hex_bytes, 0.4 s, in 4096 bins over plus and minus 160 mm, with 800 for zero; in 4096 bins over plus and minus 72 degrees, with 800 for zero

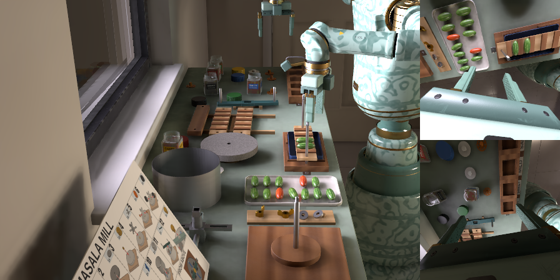R 241 524 2242, 0 100 -1, 100 0 3, 110. L 269 576 1483, -1 100 1, 50 0 87, 61. Base. Camera 774, -2 40 92, 100 4 0

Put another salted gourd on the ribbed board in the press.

8008008008008008000006F75E7A087FA80356E70F800800800
